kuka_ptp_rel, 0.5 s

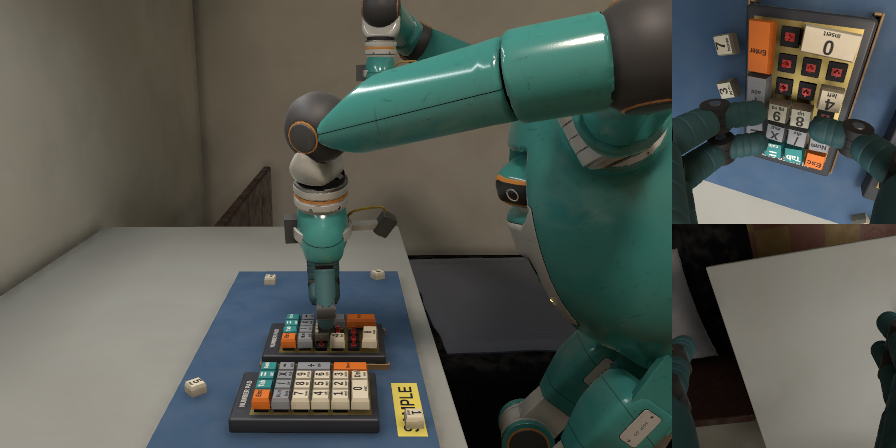R joints 125 69 -67 119 116 -98 -8, 391 -133 221, 0 0 -100, 0 100 0, 126, tips 0 -75 146, 12 74 147, -12 74 147. L joints 86 106 -71 109 -65 69 120, 431 390 63, 2 -25 -97, -16 95 -25, 26, tips 0 25 133, 12 -19 131, -12 -18 130. Torso joints 402. Camera 336 1071 349, 11 -96 -25, -99 -12 -1

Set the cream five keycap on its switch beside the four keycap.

R: PTP_REL {A1 0.00, A2 0.00, A3 0.00, A4 0.08, A5 0.01, A6 0.03, A7 0.08}
L: PTP_REL {A1 4.09, A2 -15.58, A3 0.90, A4 -24.70, A5 -15.91, A6 13.75, A7 18.83}
L: GRIP(21.2)
L: SET_thumb({thumb_x 0.0, thumb_y -3.7, thumb_z -1.9})
